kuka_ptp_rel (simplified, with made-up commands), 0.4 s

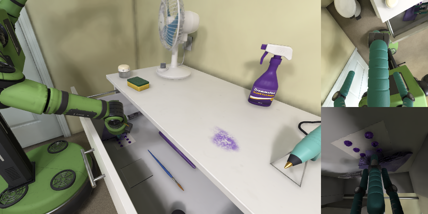R joints 27 79 -58 83 123 -53 59, 403 -402 37, 19 53 -83, -96 -9 -28, 34. L joints 138 -10 -109 33 139 -115 47, 452 -30 561, 0 0 -100, 0 -100 0, 102. Torso joints 595. Camera 240 -963 515, 49 70 -52, 83 -56 3

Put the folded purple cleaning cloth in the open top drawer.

R: PTP_REL {A1 2.05, A2 2.12, A3 1.52, A4 -2.48, A5 -0.82, A6 -6.12, A7 -2.06}
R: GRIP(50.1)
L: PTP_REL {A1 0.03, A2 0.11, A3 0.02, A4 0.18, A5 0.02, A6 0.06, A7 0.05}
